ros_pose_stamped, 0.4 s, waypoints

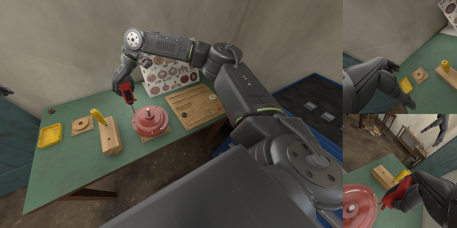R 546 -34 227, 0 0 -100, -9 100 0, 36, tips 13 18 104, 17 66 105, 3 66 105, -11 65 102, -23 62 92. L 503 270 347, 0 0 -100, -100 0 0, 81, tips 13 10 103, 18 -89 104, 3 -90 105, -11 -90 102, -24 -88 86. Base. Camera 121 -33 570, 53 -27 -80, -46 -89 0
right_pose: {position: {x: 0.5458, y: -0.0337, z: 0.2273}, orientation: {x: 0.045, y: -0.999, z: -0.001, w: 0.002}}
right_gripper: {position: 0.0357}
right_thumb: {thumb_x: 0.0129, thumb_y: 0.0176, thumb_z: 0.1042}
right_index: {index_x: 0.0166, index_y: 0.0661, index_z: 0.1051}
right_middle: {middle_x: 0.0030, middle_y: 0.0657, middle_z: 0.1053}
right_ring: {ring_x: -0.0110, ring_y: 0.0648, ring_z: 0.1019}
right_little: {little_x: -0.0232, little_y: 0.0622, little_z: 0.0917}
left_pose: {position: {x: 0.5029, y: 0.2705, z: 0.3472}, orientation: {x: 0.707, y: -0.707, z: -0.001, w: 0.001}}
left_gripper: {position: 0.0806}
left_thumb: {thumb_x: 0.0127, thumb_y: 0.0103, thumb_z: 0.1033}
left_index: {index_x: 0.0177, index_y: -0.0891, index_z: 0.1042}
left_middle: {middle_x: 0.0033, middle_y: -0.0896, middle_z: 0.1052}
left_ring: {ring_x: -0.0105, ring_y: -0.0901, ring_z: 0.1021}
left_little: {little_x: -0.0237, little_y: -0.0879, little_z: 0.0857}
base: {forward: 0.0000, left: 0.0000, turn_left: 0.000}

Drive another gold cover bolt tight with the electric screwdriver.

right_pose: {position: {x: 0.5308, y: -0.0918, z: 0.2598}, orientation: {x: -0.087, y: -0.996, z: -0.001, w: 0.001}}
right_gripper: {position: 0.0208}
right_thumb: {thumb_x: 0.0173, thumb_y: 0.0585, thumb_z: 0.0842}
right_index: {index_x: 0.0164, index_y: 0.0497, index_z: 0.1019}
right_middle: {middle_x: 0.0036, middle_y: 0.0492, middle_z: 0.1003}
right_ring: {ring_x: -0.0105, ring_y: 0.0582, ring_z: 0.1011}
right_little: {little_x: -0.0232, little_y: 0.0624, little_z: 0.0917}
left_pose: {position: {x: 0.5022, y: 0.2708, z: 0.3474}, orientation: {x: 0.707, y: -0.707, z: -0.001, w: 0.001}}
